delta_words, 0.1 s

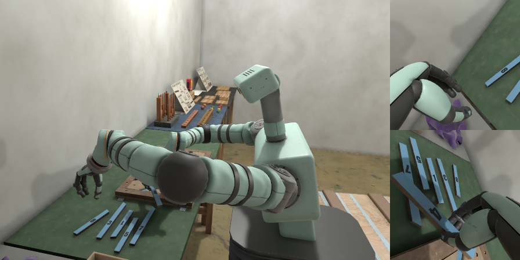R -144 562 942, -3 100 6, -91 0 -42, 12, tips 13 28 104, 17 53 105, 3 53 105. L -288 443 693, 0 100 0, 93 0 -38, 26, tips 13 -20 104, 18 -58 105, 3 -59 105. Base. Camera 638, 1 32 95, 100 -4 0

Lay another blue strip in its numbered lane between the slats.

R left 6 away 36 tipaway 1 ccw 9 close 12t501512496i500493498m500496498 L right 0 close 1t500500500i500500500m500500500 B500500500
